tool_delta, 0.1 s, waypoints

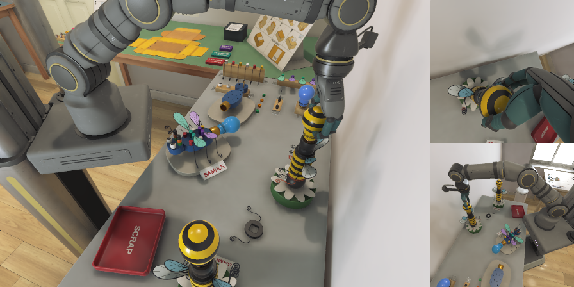R 211 327 409, -5 88 47, 9 47 -88, 50, tips 13 6 105, 20 69 105, 5 69 105. Base. Camera 594, -1 70 72, 100 2 0

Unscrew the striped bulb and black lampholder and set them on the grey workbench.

R502499501499453411485t500527496i500486499m500490498 B501500500
